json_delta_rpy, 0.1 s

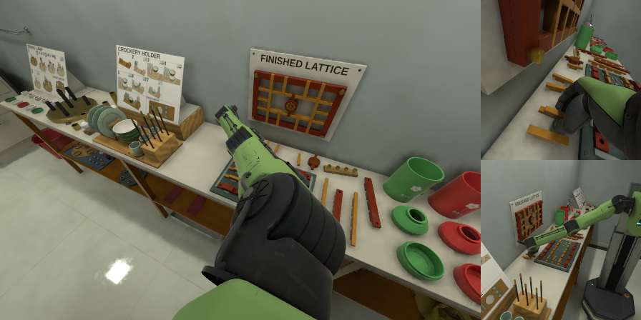R 314 -703 20, 0 -29 -96, -100 0 0, 23, tips 15 28 125, 23 66 126, 6 66 126, -10 40 66. Base. Head -65 48. Camera 83 -72 641, 28 -61 -74, -91 -42 0

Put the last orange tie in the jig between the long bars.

{"arm": {"grip": 0.16, "thumb": {"thumb_x": 0.0, "thumb_y": 5.9, "thumb_z": 0.0}, "index": {"index_x": 0.0, "index_y": -6.1, "index_z": 0.0}, "middle": {"middle_x": 0.1, "middle_y": -6.8, "middle_z": 0.0}}}
